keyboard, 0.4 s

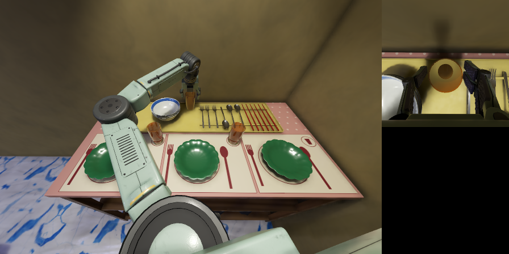R -4 435 671, 0 91 40, 100 0 0, 80. Base. Head -14 47. Camera 533, 0 73 68, 100 0 0

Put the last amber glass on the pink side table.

> d1 f2 x24
